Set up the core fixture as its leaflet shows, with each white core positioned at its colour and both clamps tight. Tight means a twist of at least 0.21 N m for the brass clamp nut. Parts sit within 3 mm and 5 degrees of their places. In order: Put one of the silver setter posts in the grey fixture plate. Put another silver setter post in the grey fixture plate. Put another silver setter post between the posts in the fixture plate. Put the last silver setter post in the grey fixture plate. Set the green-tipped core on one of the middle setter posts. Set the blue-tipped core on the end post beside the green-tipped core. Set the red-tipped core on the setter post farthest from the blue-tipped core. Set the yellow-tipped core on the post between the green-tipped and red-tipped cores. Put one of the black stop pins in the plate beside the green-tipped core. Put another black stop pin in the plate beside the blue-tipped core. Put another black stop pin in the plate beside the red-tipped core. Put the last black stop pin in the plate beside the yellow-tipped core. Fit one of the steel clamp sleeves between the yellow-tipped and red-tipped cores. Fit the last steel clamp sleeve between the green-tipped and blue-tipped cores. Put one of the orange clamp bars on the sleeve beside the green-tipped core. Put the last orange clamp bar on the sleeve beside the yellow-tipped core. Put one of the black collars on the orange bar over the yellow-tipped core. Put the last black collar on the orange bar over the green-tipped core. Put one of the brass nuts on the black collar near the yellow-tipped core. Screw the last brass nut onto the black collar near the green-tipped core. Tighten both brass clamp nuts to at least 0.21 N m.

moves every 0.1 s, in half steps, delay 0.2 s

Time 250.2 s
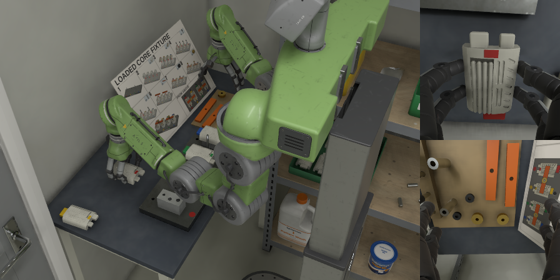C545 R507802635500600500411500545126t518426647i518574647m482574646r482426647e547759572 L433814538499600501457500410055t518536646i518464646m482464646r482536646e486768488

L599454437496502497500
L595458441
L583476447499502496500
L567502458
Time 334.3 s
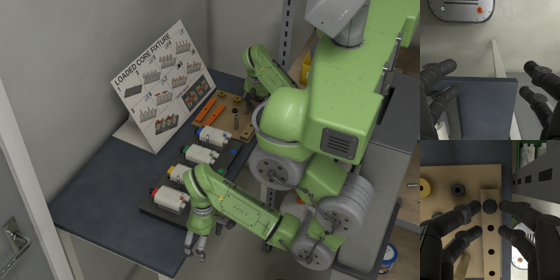C545 R541823624511597521589500454018t519483647i518518647m482517647r482483647e574767545 L492812469500600499455500411080t519548646i518452646m482452646r482548647e559765435

Rt500500499m500494499r500506499
Rm500494500r500506500
Rm500495500r500505500
Rm500496500r500505500
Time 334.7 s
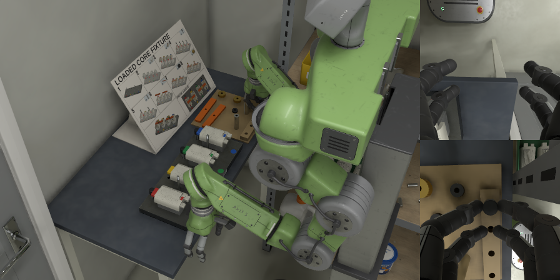C545 R541823624511597522589500454016t519485647i518517647m482510647r482490647e574767545 L492812469500600499455500411080t519548646i518452646m482452646r482548647e559765435

Rt500506498i500491497m500493496r500507496
Rt500511496i500484494m500486492r500514492
Rt500509497i500486495m500488494r500511494
Rt500510496i500486495m500488494r500512494
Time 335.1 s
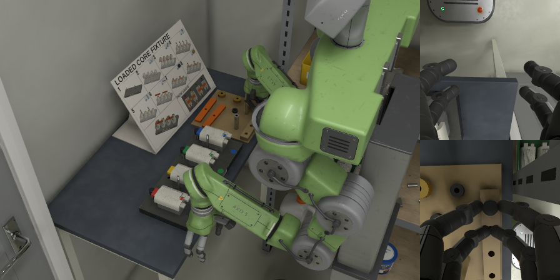C545 R541823625511597522589500454016t519485647i518517647m482507647r482493647e574767545 L492812469500600499455500411080t519548646i518452646m482452646r482548647e559765435

Rm500488494
Ri500486495m500487494
Rt500510496i500485494r500513494
R500490498t500511496
R500480498i500484493m500486493r500514493
R500474498t500511495
R500470498i500483493m500485492
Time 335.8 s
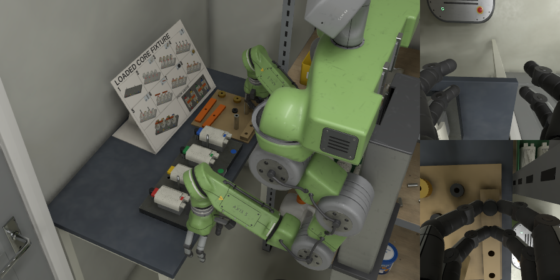C545 R541823624511597521589500454012t519487646i518515646m482506646r482495646e574767545 L492812469500600499455500411080t519548646i518452646m482452646r482548647e559765435

R498460498t500512495r500515492
R489448496500504498500i500482493m500484492
R458442488500516498500r500516492
R425444478498530500500t500513494i500481492m500483491r500517491
